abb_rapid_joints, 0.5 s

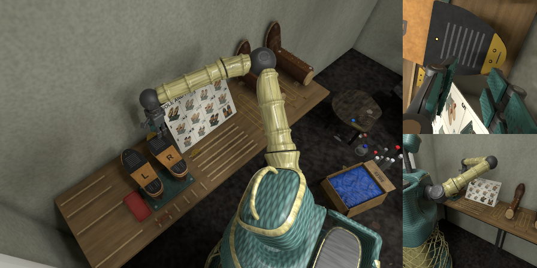R joints 129 47 56 108 -67 -79 -21, 704 -228 216, 1 0 -100, 95 -31 1, 42. Torso joints 612. Base. Camera 125 256 1299, 30 -44 -84, -85 -53 -3
MoveAbsJ [128.6,46.6,56.5,107.8,-66.8,-79.0,-20.6], vmax, fine, tool0;
g_MoveTo 42.2;
Set_torso [612.3];
Set_base [0.0,0.0,0.0];

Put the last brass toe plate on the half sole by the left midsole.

MoveAbsJ [131.5,58.4,51.8,121.7,-73.2,-78.3,-17.5], vmax, fine, tool0;
Set_base [0.1,0.0,0.0];
